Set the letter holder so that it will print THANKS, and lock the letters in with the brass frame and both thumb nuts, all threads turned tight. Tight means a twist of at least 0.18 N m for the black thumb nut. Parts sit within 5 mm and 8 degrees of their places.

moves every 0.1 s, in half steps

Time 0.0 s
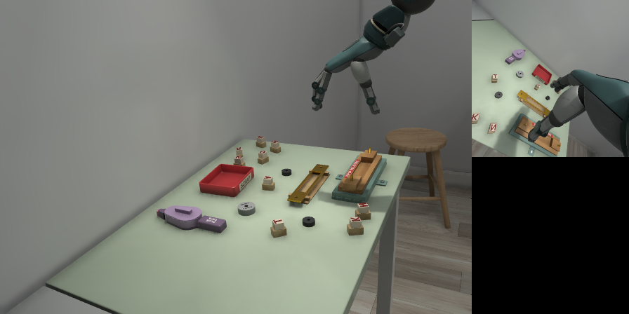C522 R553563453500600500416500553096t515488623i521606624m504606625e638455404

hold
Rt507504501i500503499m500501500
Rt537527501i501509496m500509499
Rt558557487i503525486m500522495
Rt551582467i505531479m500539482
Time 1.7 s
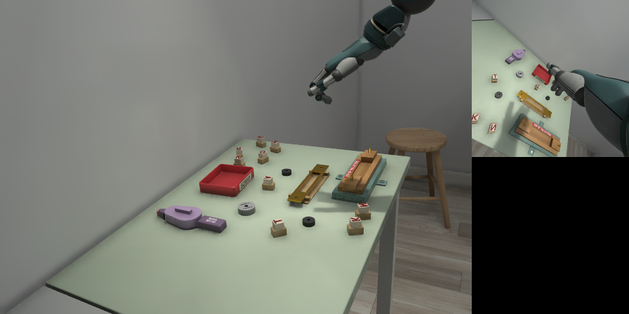C522 R553563453500600500415500553000t564596579i524581605m505585611e638455404

B504500504
B516500513
B532501526
B546502538
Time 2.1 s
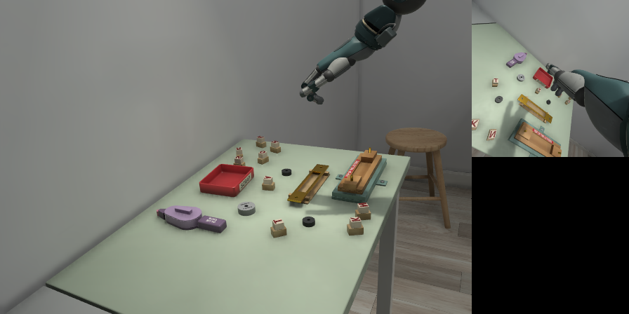C522 R546562451500600500414500550000t564595580i524581605m505584611e632454406

R494504500 B555502545
B558502547
B557502547
B550502543
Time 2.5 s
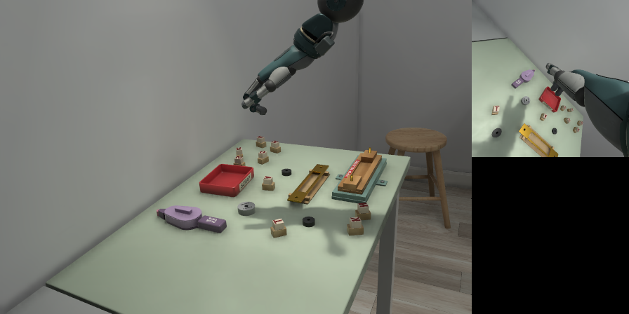C522 R517563445500600500408500538000t564595580i524581605m505584611e608455411

B539501533
B524501520
R506496500 B510500508
hold
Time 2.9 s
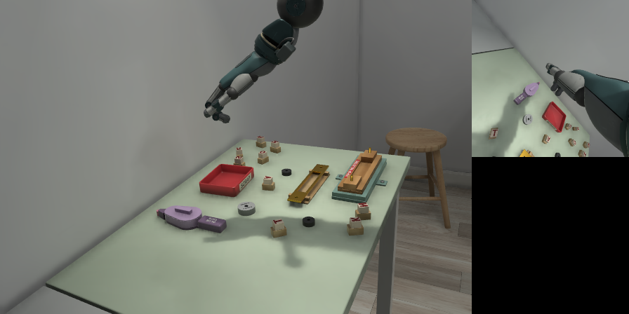C522 R502563440500600500405500532000t564595580i524581605m505584611e596455412

R503498500
hold
hold
hold
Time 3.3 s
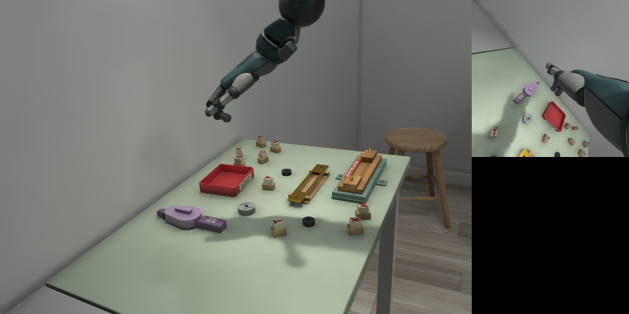C522 R503563440500600500405500532000t564595580i524581605m505584611e596455412

hold
R500504508497504500500i499494495m500494495
R498510523493512499500i499493495m500493495
R498522551486528497500t498501499i499493495m500492495
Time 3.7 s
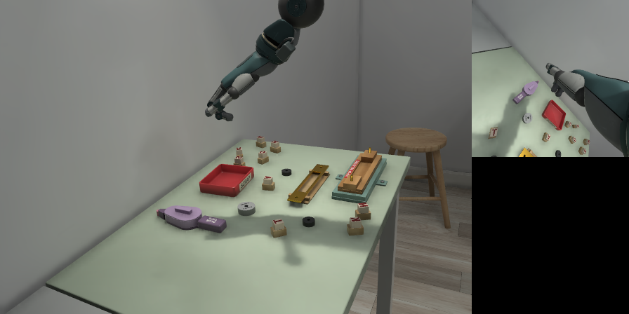C522 R503564442500600498407501536000t564595580i523576602m505580607e595455413

R499532576479544499500t496502499i500494497m500493497
R503540598474556498500t496502499i500493496m500492496
R506544606473560499500t495503499i500494496m500493496
R514544610473562499500t503499500i500498500m500498500
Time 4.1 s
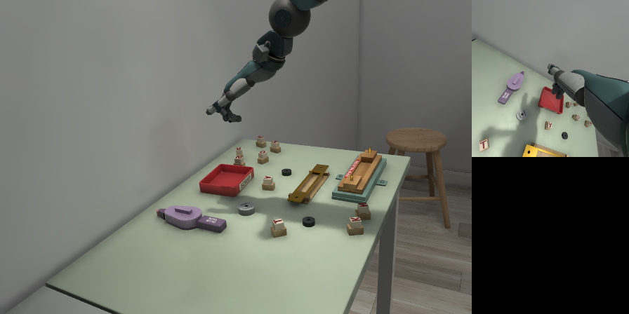C522 R503571459498598481426511566000t560598579i523568597m505570602e587460422

R518544614475562501500
R524544614475562501500
R529546614475562501500
R533544610477560500500
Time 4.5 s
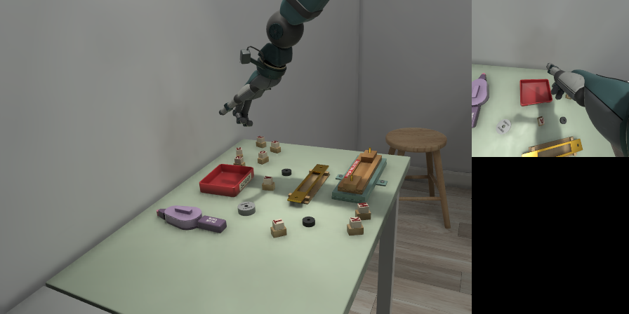C522 R506580481486593466461527588000t564596579i523568598m505571604e582467434

R535540600482554502500
R527528573487540502500
R518514542493522502500
R510504518
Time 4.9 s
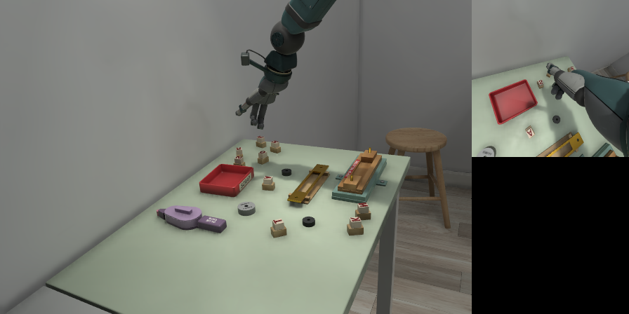C522 R510586496475589462488536592000t564596579i523568598m505571604e580473443

R504502507500502500500
hold
R501500501
hold
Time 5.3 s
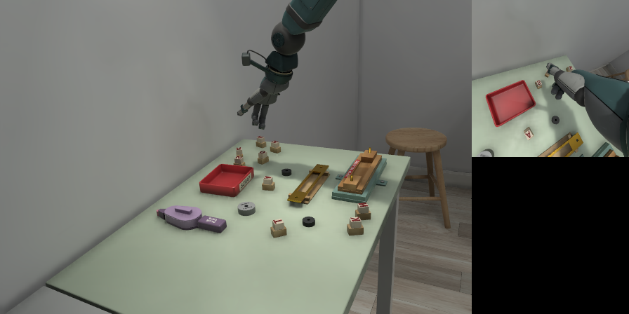C522 R511587497474589462489536593000t564596579i523568598m505571604e580473444

hold
Rt503491505
Rt502493504
Rt511487506
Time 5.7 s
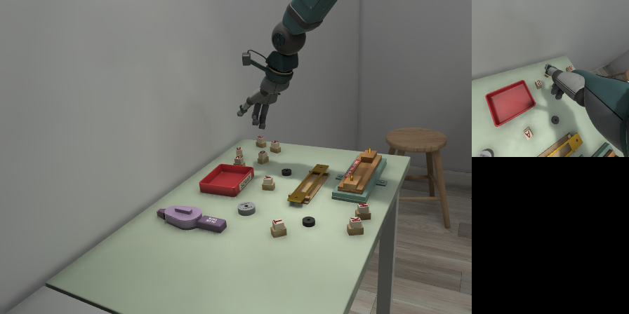C522 R511587497474589462489536593000t565591583i523568598m505571604e580473444

Rt525473506
Rt524472506
Rt520470505
Rt509473506
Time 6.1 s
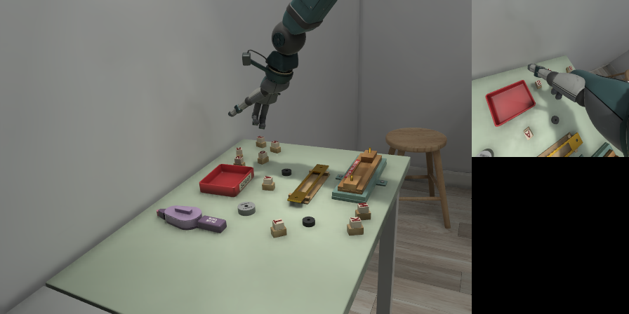C522 R511587497474589462489536593000t590563590i523568598m505571604e580473444

Rt505475506
Rt502475506
Rt500475505
Rt497474505
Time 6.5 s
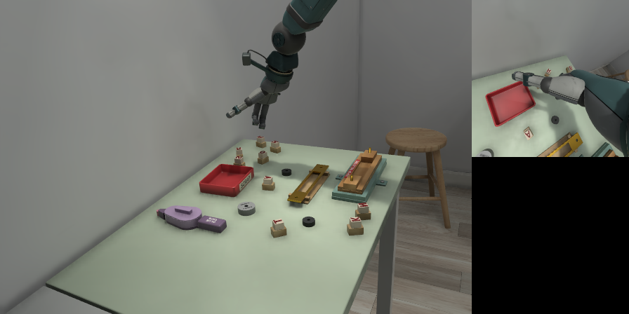C522 R511587497474589462489536593019t595536596i523568598m505571604e580473444

Rt495474505
Rt494474502
R499500501499504501500t493474501
R497502503496512502500t491478501
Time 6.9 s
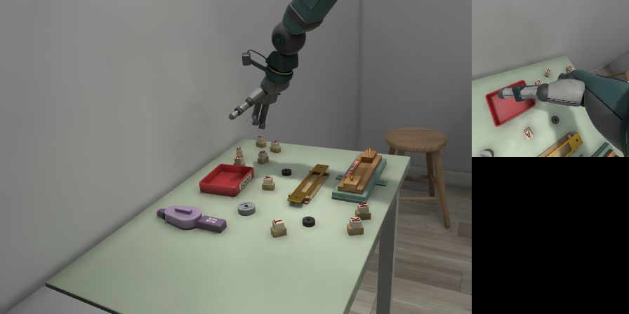C522 R511587497474589462490536593054t588501601i523568598m505571604e580473444

R493504507489526503500t491485502
R489506512483540503500t488491505
R485506516479552505500t486495507
R483508514479556505500t483496508
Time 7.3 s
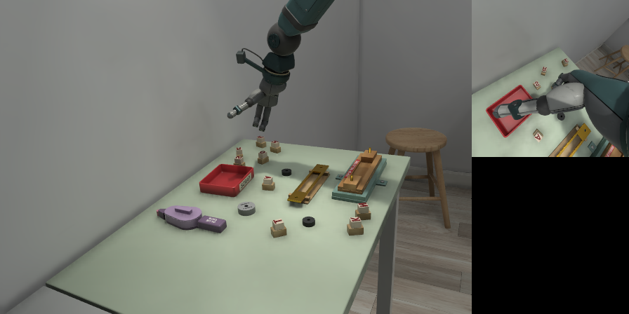C522 R508588499461584461513546588069t574485607i523568598m505571604e579476445

R483508514479556505500t482497508
R485510516480556503500t482498507
R483508517482558502500t482499506
R485508516482558502500t482500505
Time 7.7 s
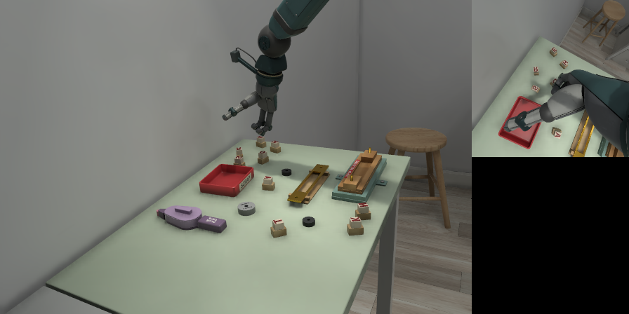C522 R504589502445577469544559568072t552482616i523568598m505571604e575480448

R485508516483556500500t482500504
R485508516484556499500t482500503
R485510516484558499500t481500502
R483508514486558497500t481501502
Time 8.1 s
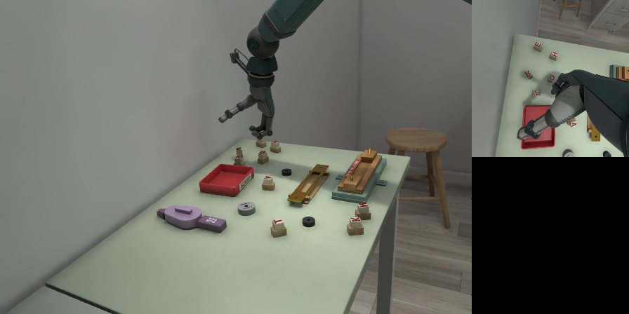C522 R501591506435575485567565537072t529483621i523568598m505571604e572486450

R483510514486558497500t486501501
R485510516489556497500
R485508516490556496500
R483508514489556495500
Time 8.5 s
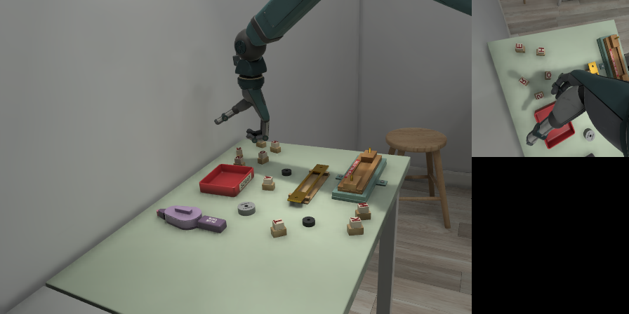C522 R497593510435576506576565501071t516484622i523568598m505571604e568492452

R485510513490554493500
R486508512493550493500
R492504509496534496500
R496502504497520497500
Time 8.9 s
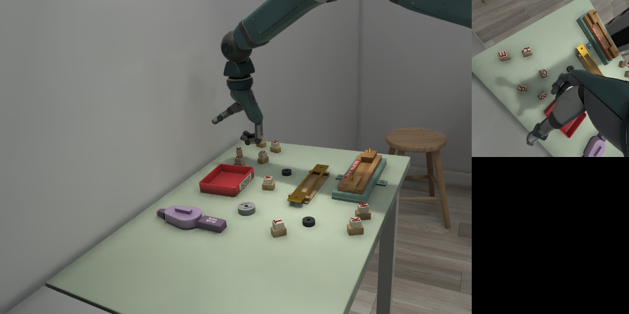C522 R495594513444580522574561472071t516484622i523568598m505571604e564500453

R499502501
hold
hold
hold
Rt499517503
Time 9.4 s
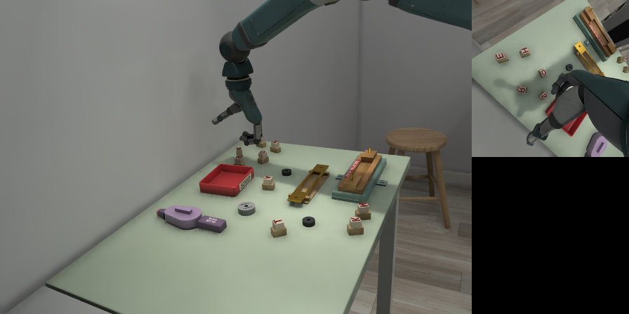C522 R495595513445580523574560469070t516484622i523568598m505571604e563502454

Rt498527504
Rt498535504
Rt500532501
Rt501524499
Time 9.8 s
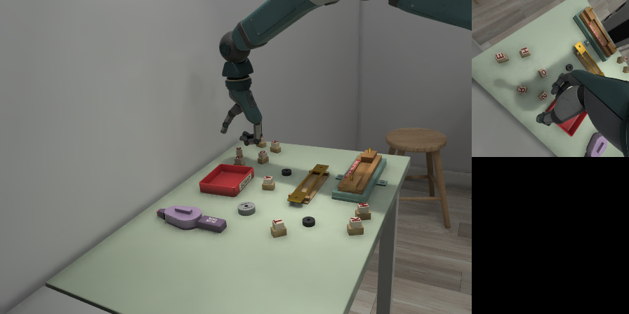C522 R495595513445580523574560469033t514522626i523568598m505571604e564502454

hold
hold
hold
hold
R499514501
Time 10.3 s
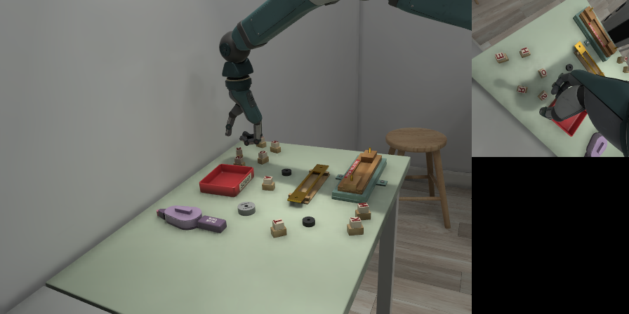C522 R495595513445580523574560469023t515531625i523568598m505571604e563502454

R497528500500498500500
R497534500
R499530499500496500500
R500520500
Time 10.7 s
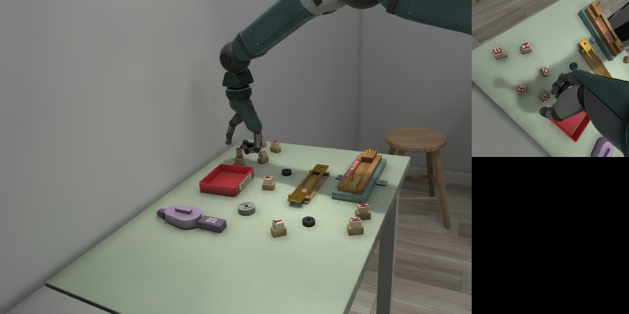C522 R494601513444580522574560470023t515531625i523568598m505571604e562505455

hold
hold
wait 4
R500508500
R500520500
